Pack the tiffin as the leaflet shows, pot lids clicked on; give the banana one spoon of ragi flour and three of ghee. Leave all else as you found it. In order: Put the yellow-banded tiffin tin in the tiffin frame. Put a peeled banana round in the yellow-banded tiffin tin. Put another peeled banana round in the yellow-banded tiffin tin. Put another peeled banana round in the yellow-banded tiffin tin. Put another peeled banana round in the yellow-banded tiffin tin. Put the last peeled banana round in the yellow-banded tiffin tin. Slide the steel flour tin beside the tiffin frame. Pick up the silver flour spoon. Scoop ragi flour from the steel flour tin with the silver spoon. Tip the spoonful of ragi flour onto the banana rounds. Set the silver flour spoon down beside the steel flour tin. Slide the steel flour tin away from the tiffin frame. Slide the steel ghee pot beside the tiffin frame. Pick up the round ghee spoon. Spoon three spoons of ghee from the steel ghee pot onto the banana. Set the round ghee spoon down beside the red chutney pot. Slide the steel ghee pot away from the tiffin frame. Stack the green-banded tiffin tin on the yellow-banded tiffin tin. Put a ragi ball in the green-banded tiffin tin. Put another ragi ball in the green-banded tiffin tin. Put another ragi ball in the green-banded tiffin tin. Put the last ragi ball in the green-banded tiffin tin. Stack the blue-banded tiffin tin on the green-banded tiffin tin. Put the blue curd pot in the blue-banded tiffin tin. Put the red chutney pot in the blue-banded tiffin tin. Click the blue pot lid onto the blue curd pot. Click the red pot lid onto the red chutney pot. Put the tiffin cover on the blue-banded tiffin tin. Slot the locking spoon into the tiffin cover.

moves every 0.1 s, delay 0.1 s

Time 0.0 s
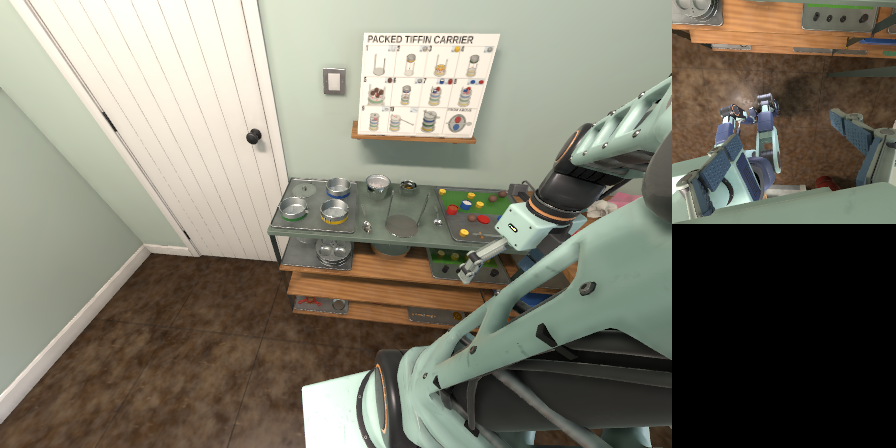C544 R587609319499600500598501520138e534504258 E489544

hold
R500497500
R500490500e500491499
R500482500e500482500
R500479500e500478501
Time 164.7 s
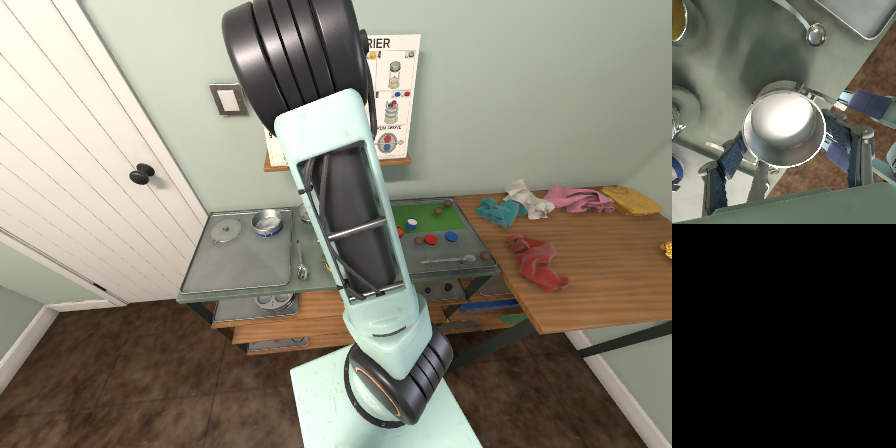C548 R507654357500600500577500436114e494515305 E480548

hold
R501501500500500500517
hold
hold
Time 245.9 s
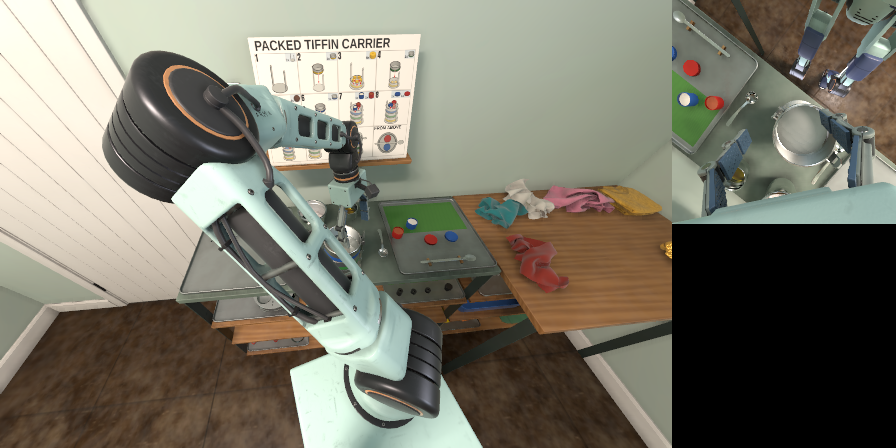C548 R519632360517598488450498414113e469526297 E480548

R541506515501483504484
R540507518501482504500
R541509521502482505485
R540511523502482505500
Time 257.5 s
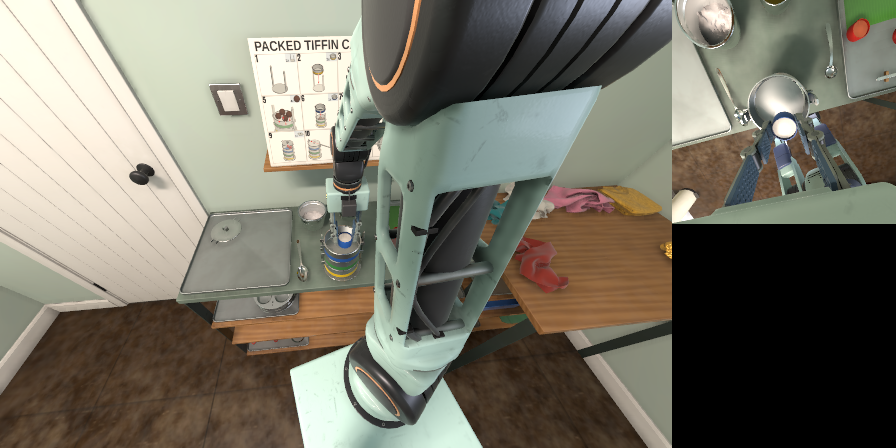C548 R508628351500600500600500508039e516504282 E480548

hold
hold
hold
hold
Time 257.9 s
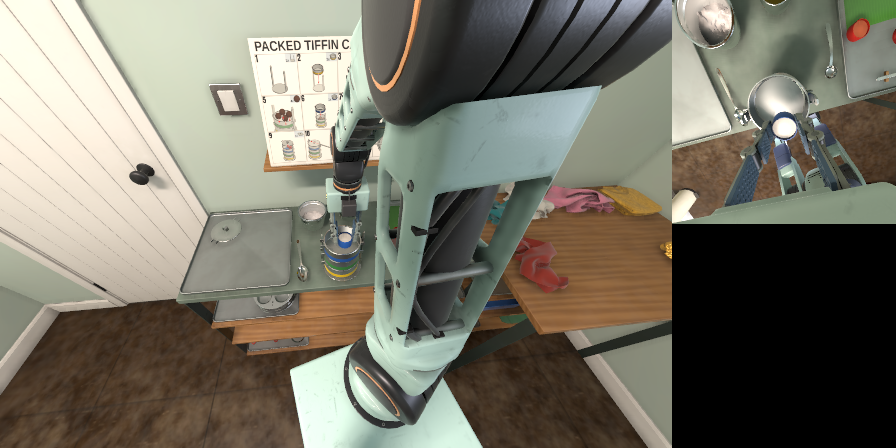C548 R508628351500600500600500508039e516504282 E480548

hold
hold
hold
hold
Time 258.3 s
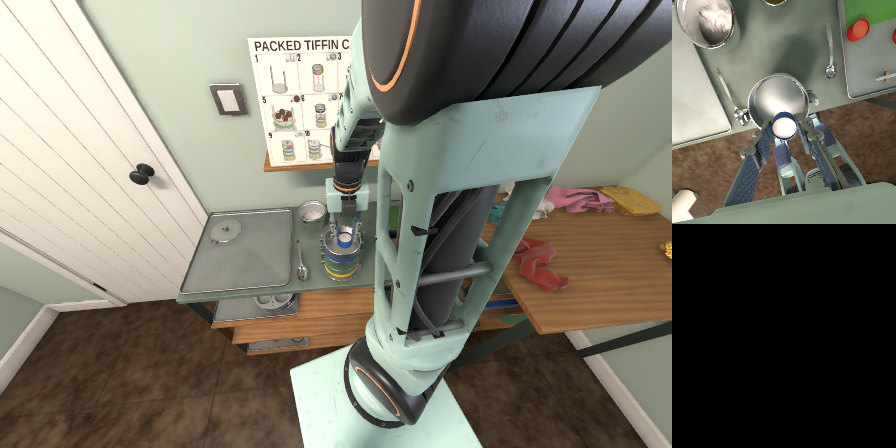C548 R508628351500600500600500508039e516504282 E480548

hold
hold
hold
hold
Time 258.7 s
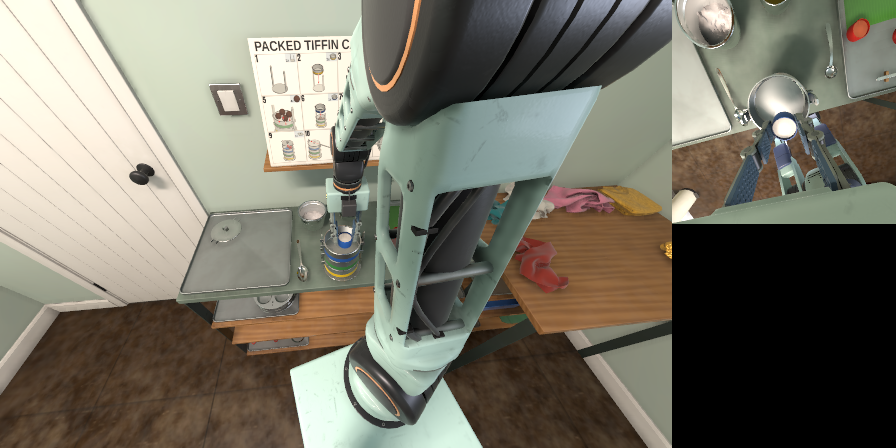C548 R508628351500600500600500508039e516504282 E480548

hold
hold
R499508499
R498517498
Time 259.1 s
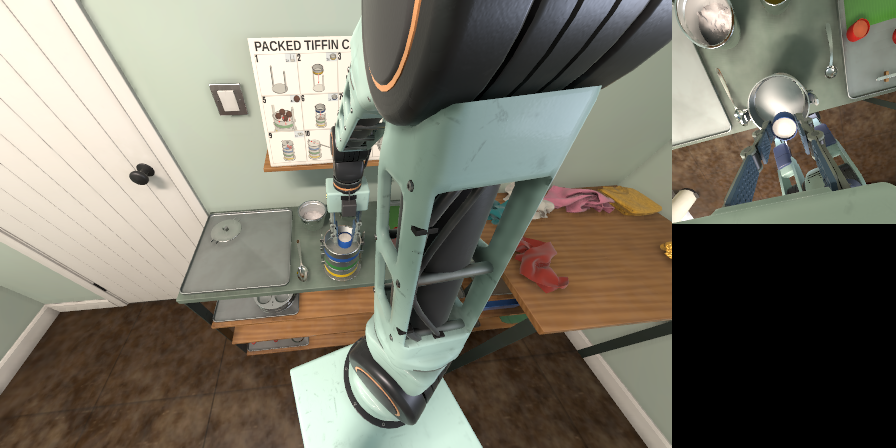C548 R508628351500600500600500508039e516504282 E480548

R498524498
R500526499
R501522500
R500515500500500500515
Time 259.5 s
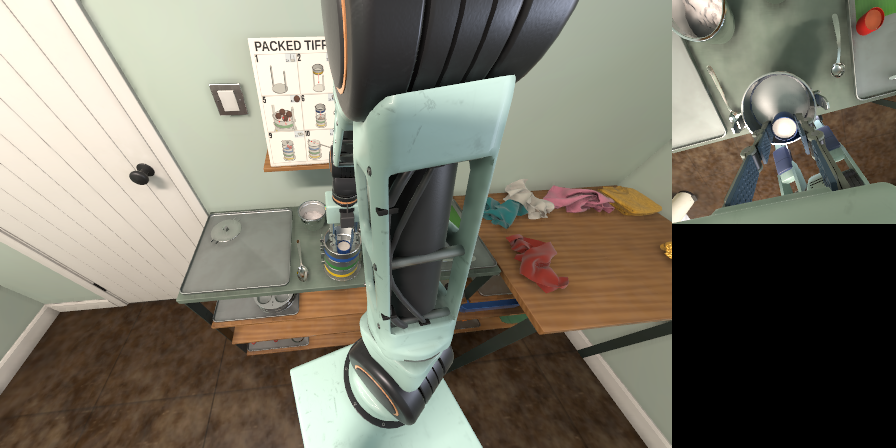C548 R508638350500600500600500508039e511505288 E480548

R500507499501500500505
hold
R500500500500500500500
R500498501
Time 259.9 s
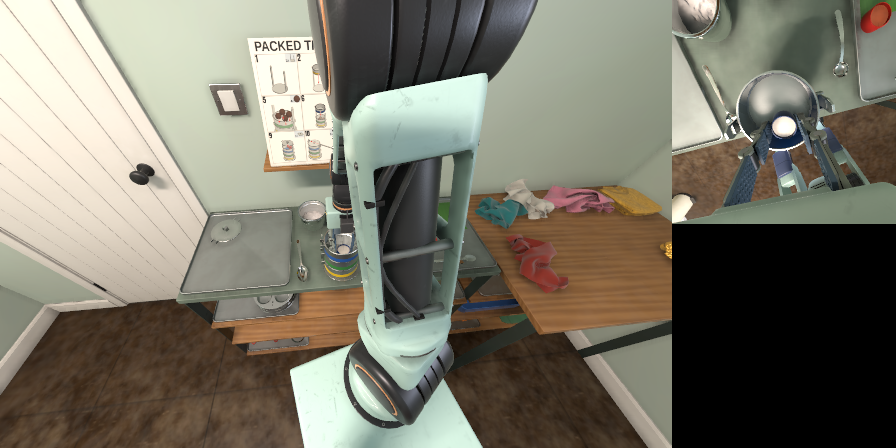C548 R507641350500600500600500508044e509506291 E480548

R500490500
R500479500
R501465500
R503456502500500500503
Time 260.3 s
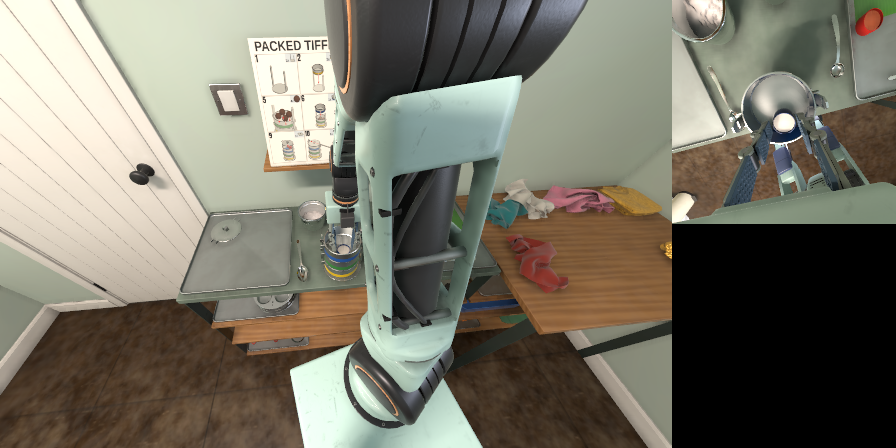C548 R507632350500600500600500508044e514504284 E480548

R514459509
R526470518499501499505
R535489525
R540506528e482507528
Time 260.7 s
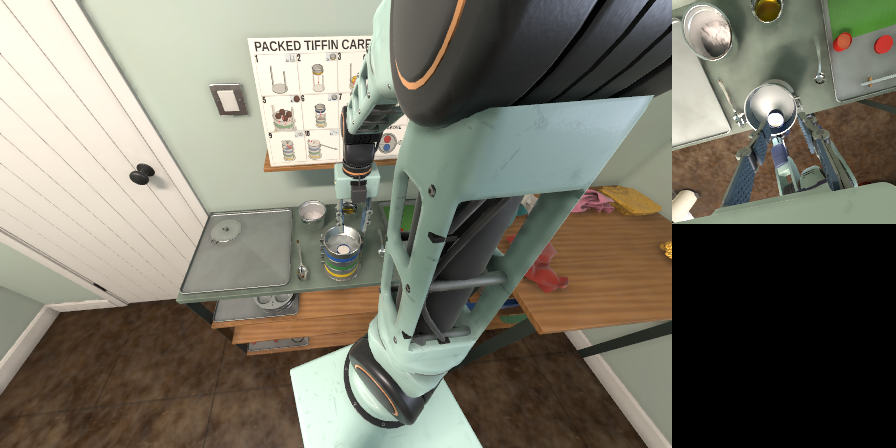C548 R515619355500600500600500508049e519503280 E480548

R542514529500501500500e480510536
R541516530501501500504
R541516529
R542516529
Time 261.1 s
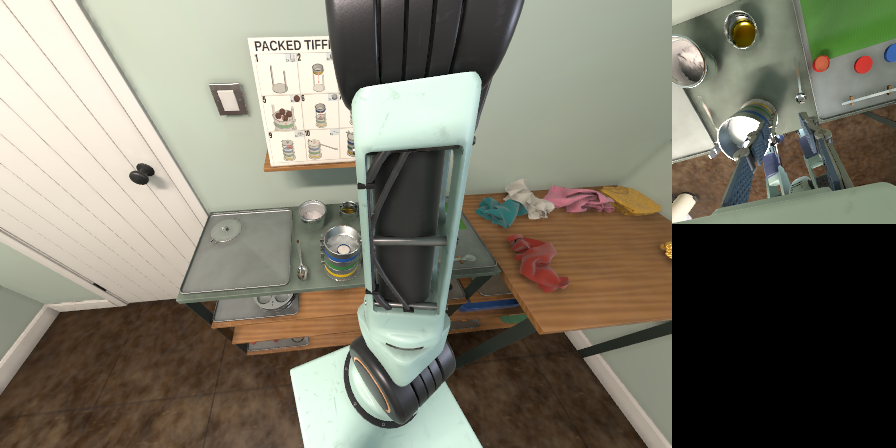C548 R533625368499600500600501506053e512507295 E480548

R542516529
R541517529500501500504
R539522528
R535527525
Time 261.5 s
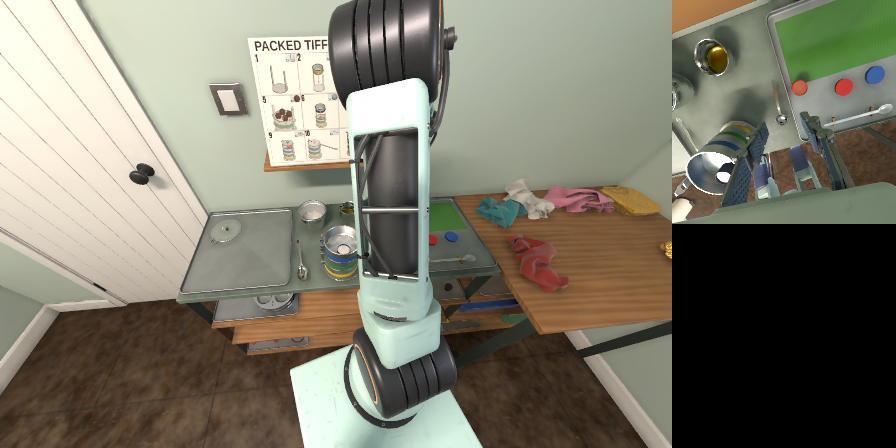C548 R553633382499600499600501505058e515518319 E480548

R526534518501501499500
R516538511
R507533506e503516518
R502523502e500510511
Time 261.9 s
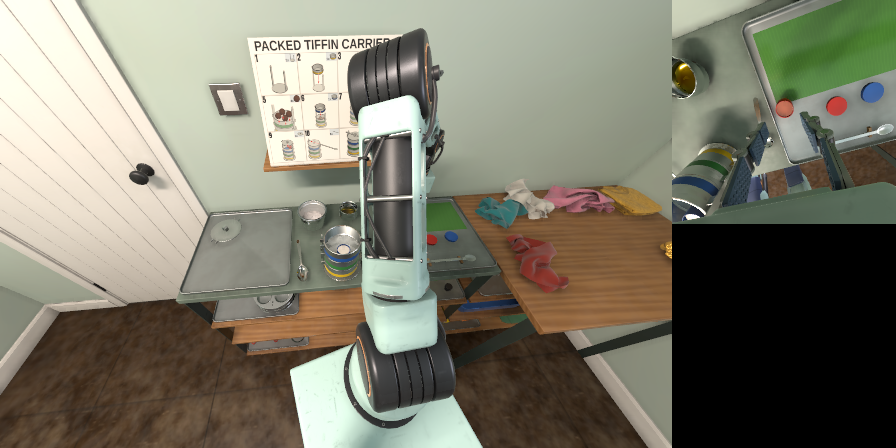C548 R561647387500600499600500505057e519526329 E480548

R499512500e499504504
Re500501500
hold
hold
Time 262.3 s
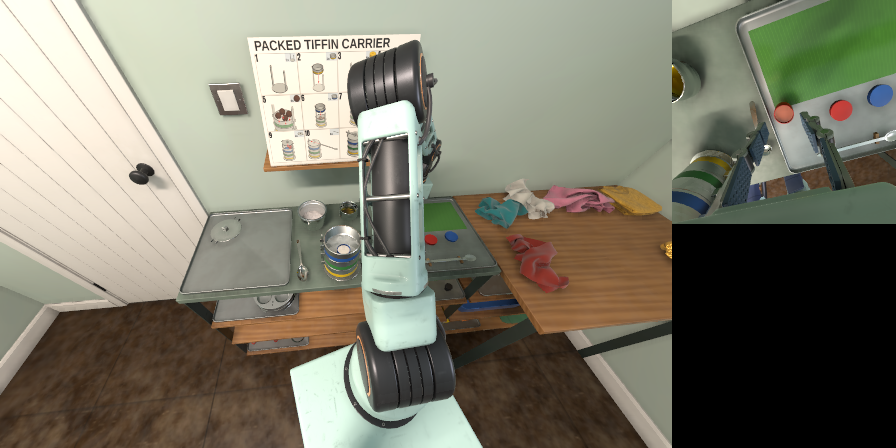C548 R561651388500600500600500505057e519529332 E480548

hold
hold
hold
hold
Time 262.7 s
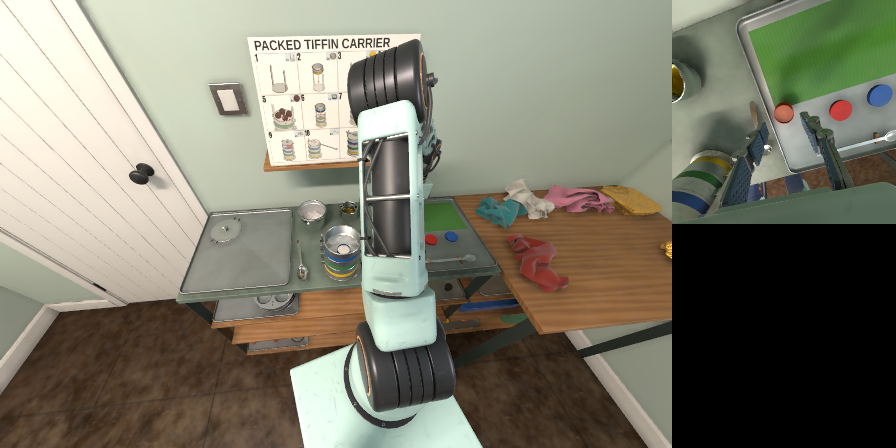C548 R561651388500600500600500505057e519529332 E480548

hold
hold
hold
hold
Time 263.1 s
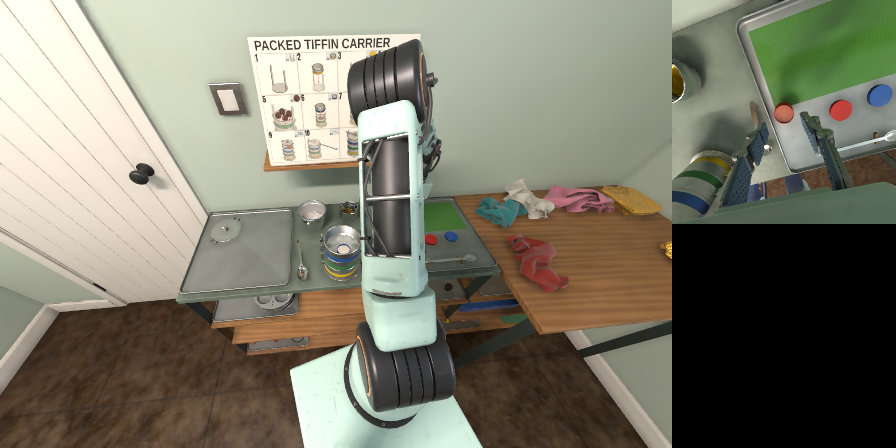C548 R561651388500600500600500505057e519529332 E480548

hold
hold
hold
hold
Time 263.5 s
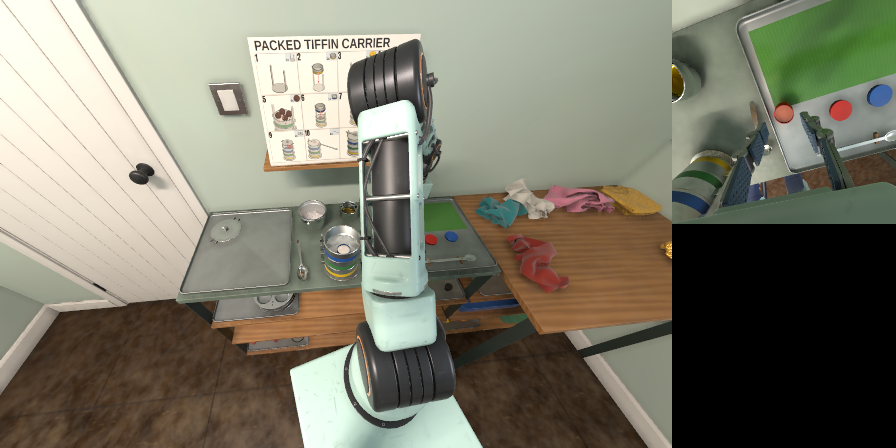C548 R561651388500600500600500505057e519529332 E480548

hold
hold
hold
hold
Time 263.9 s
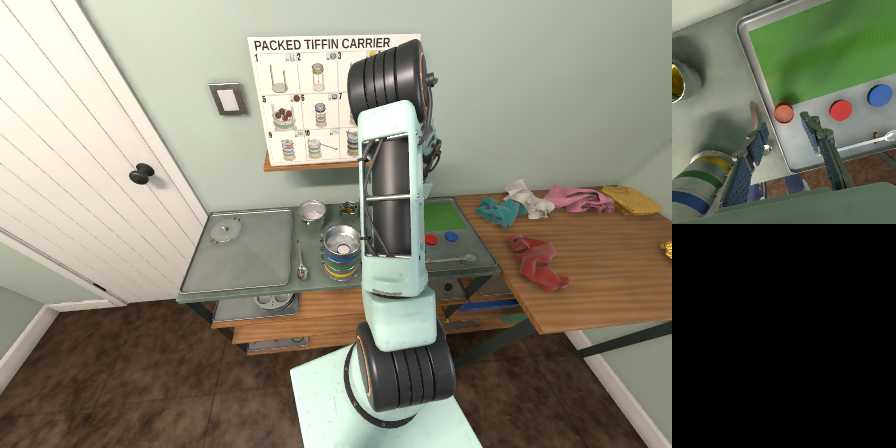C548 R561651388500600500600500505057e519529332 E480548

hold
hold
hold
hold
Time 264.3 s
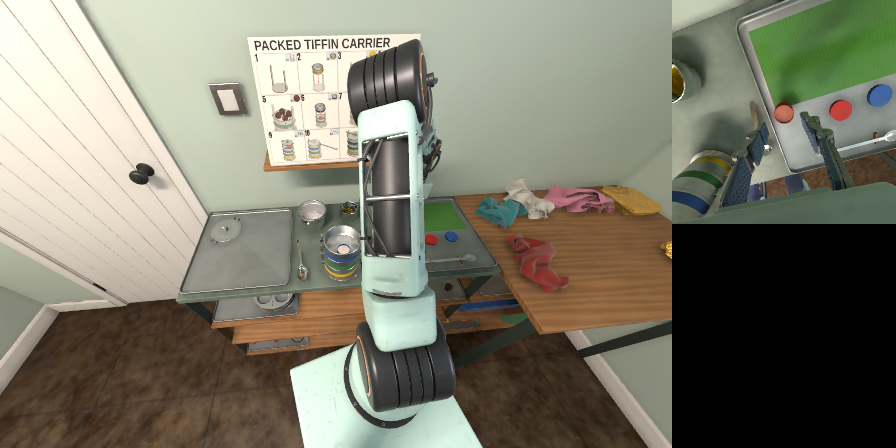C548 R561651388500600500600500505057e519529332 E480548

hold
hold
hold
hold
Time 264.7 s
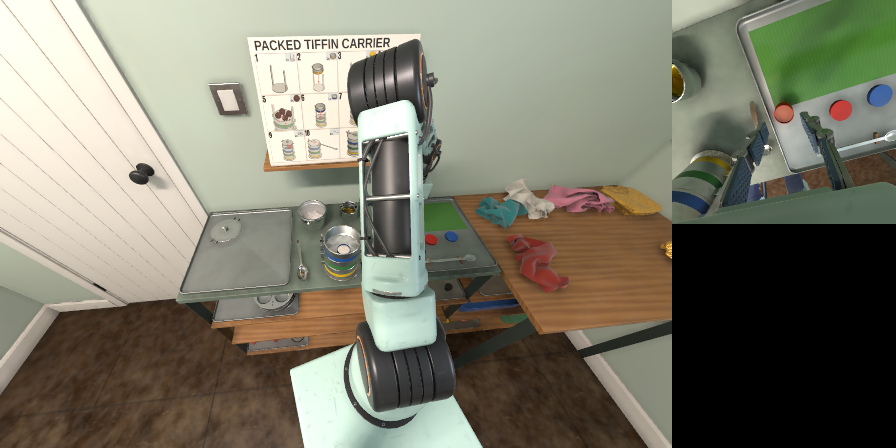C548 R561651388500600500600500505057e519529332 E480548

hold
hold
hold
hold
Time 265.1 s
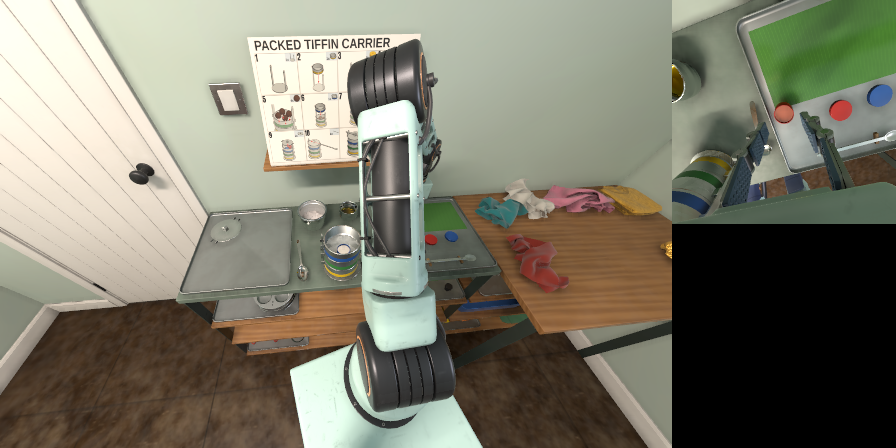C548 R561651388500600500600500505057e519529332 E480548

R500508500
R500517500
R501525500
R501528500
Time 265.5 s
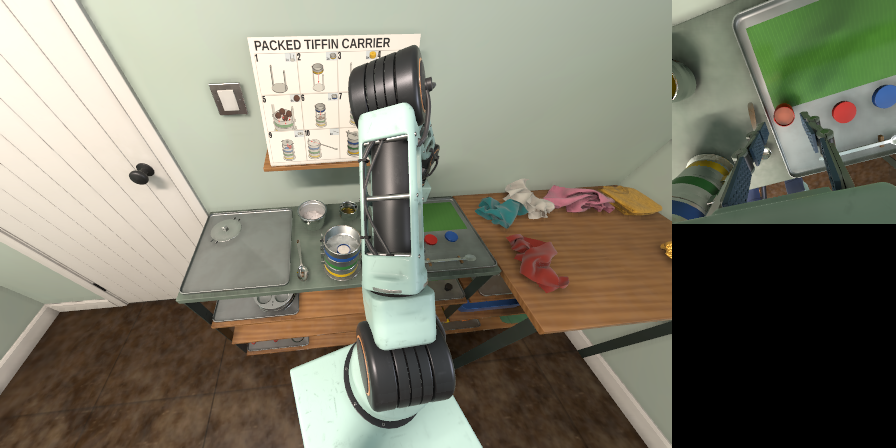C548 R561656388500600500600500504057e519530334 E480548

R500523500
R499515500
R500507500
hold
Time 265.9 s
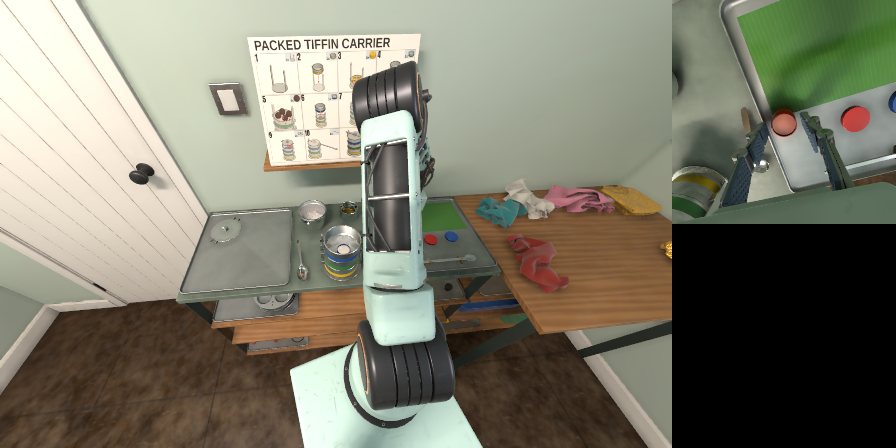C548 R561665388500600499600500505058e521535338 E480548

hold
R500500500501500501478
hold
R500500500500500500500
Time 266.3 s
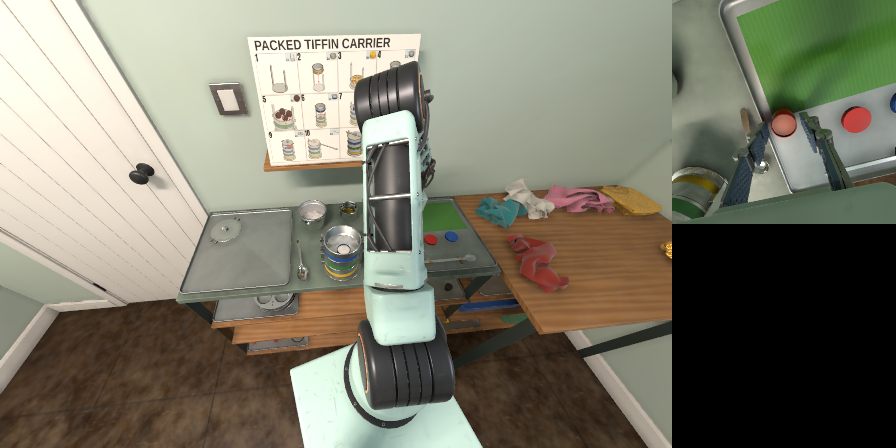C548 R562665388500600500600500504051e521535338 E480548

hold
R499500500500500500492
hold
R500498500
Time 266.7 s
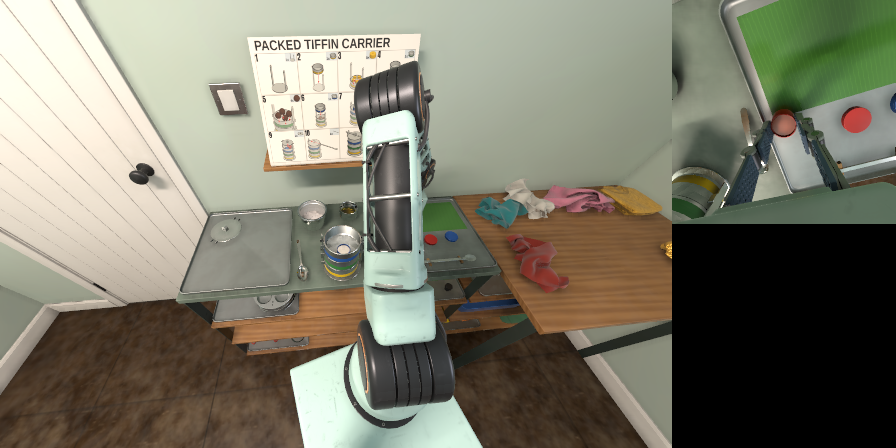C548 R561665388500600500600500505039e521535338 E480548

R500488500500500500504
R499476499
R495464497e489482484
R489457494
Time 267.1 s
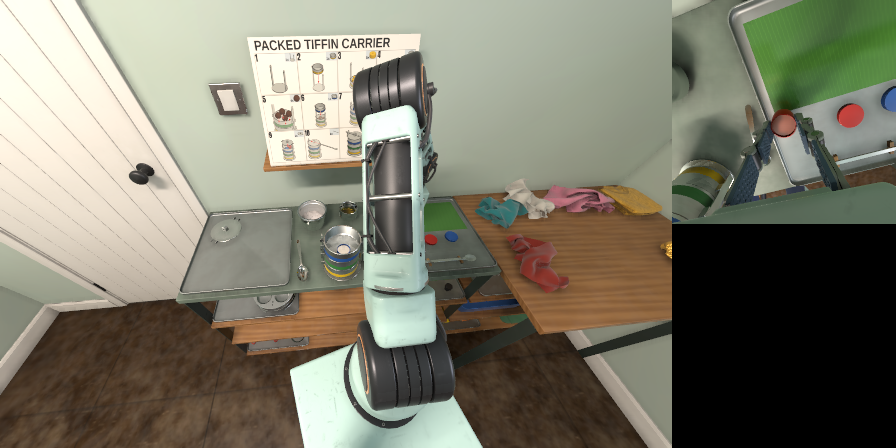C548 R561658387500600501600500505039e521532335 E480548

R478459490
R469465486499499499500
R462472483
R459477481499499500500
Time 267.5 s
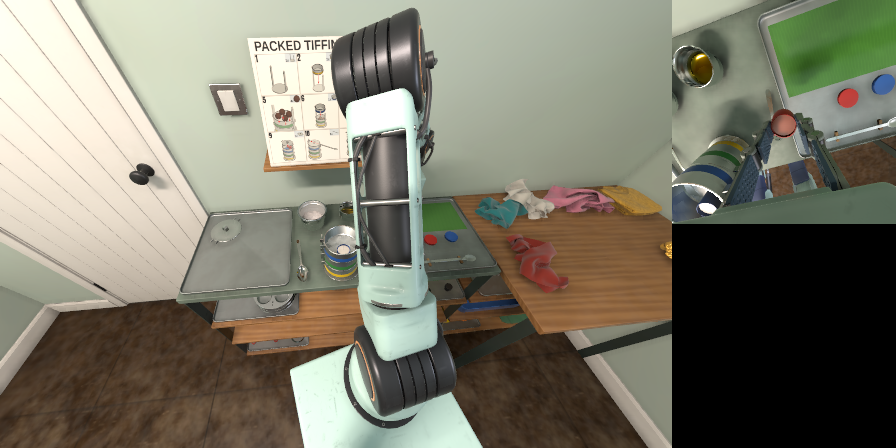C548 R550641382500600501600500505039e514522323 E480548

R459479481
R458479481
R458479481499499500500
R458479480
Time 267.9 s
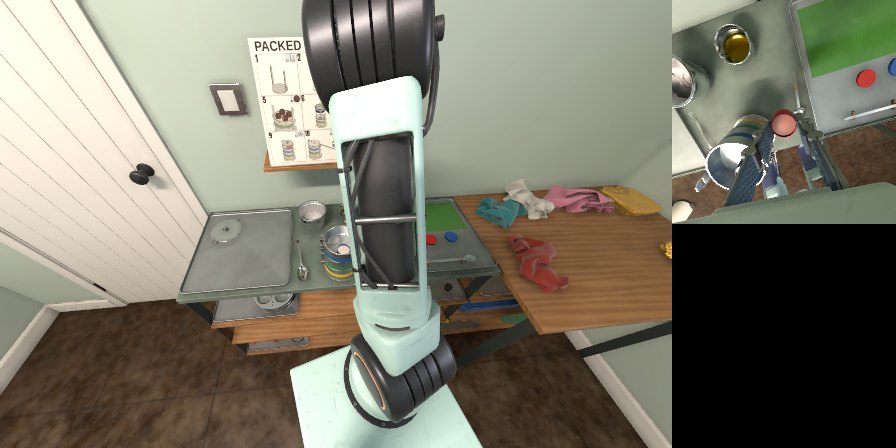C548 R532632374500600501600500506039e508513308 E480548

R458479480
R459481481500499501500
R462488483
R466497484499499500500
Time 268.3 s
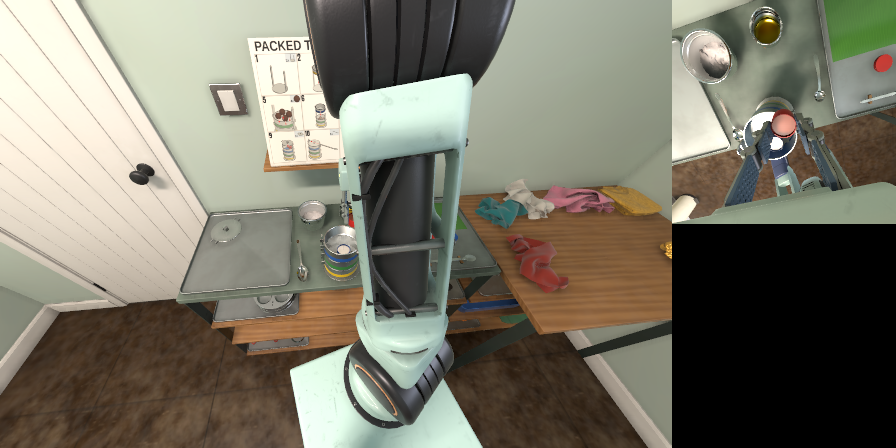C548 R514623366500600501600500508039e509507293 E480548

R478508490
R491516496
R499512500
hold
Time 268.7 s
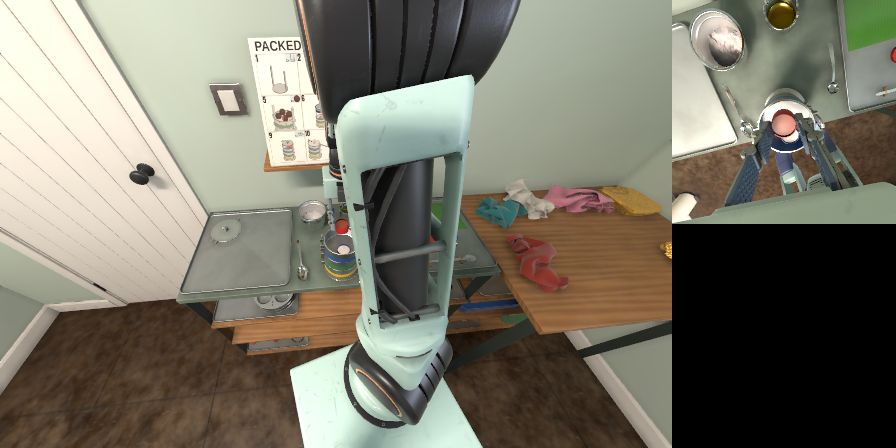C548 R506627362501600500600499508039e508506290 E480548

hold
hold
hold
hold
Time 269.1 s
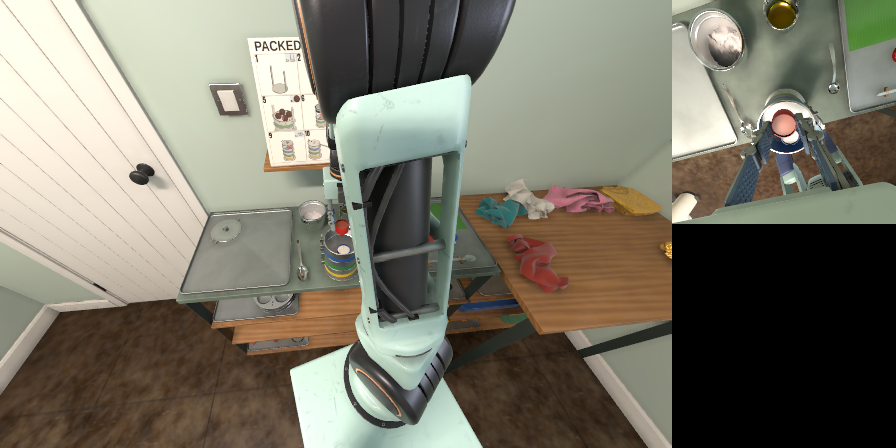C548 R506627362500600500600500508039e507507291 E480548

hold
hold
hold
hold
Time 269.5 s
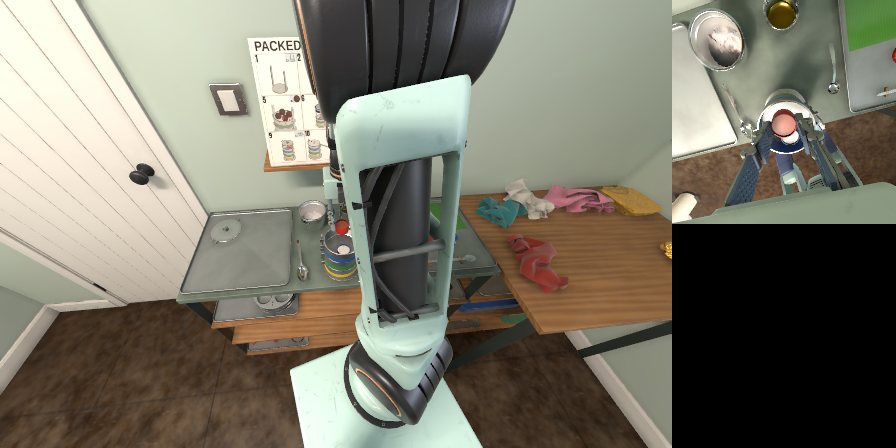C548 R506627362500600500600500508039e507507291 E480548

hold
hold
hold
hold
